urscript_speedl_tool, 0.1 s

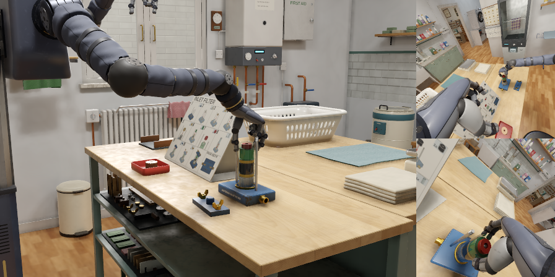R 121 275 1320, -1 100 -4, 91 3 42, 50, tips 19 9 125, 24 75 126, 6 74 125, -10 43 56, -22 41 51. L -231 -157 1638, -8 94 -34, -97 0 23, 47, tips 15 -4 125, 15 -89 126, 6 -43 74, -10 -40 66, -21 -39 59. Camera 436, 0 19 98, 100 0 0

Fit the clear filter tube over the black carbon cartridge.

speedl(in_tool([-0.002, -0.011, -0.059, -0.06, 0.03, -0.03]), a=5) # right
rq_move(112) # right
set_thumb([0.000, -0.013, 0.001]) # right
set_index([0.002, 0.017, 0.001]) # right
set_middle([0.000, 0.017, 0.000]) # right
set_ring([0.000, 0.000, 0.000]) # right
set_little([0.000, 0.000, 0.000]) # right
speedl(in_tool([0.000, 0.000, 0.000, 0.00, 0.00, 0.00]), a=5) # left
rq_move(129) # left
set_thumb([0.000, 0.000, 0.000]) # left
set_index([0.000, 0.000, 0.000]) # left
set_middle([0.000, 0.000, 0.000]) # left
set_ring([0.000, 0.000, 0.000]) # left
set_little([0.000, 0.000, 0.000]) # left
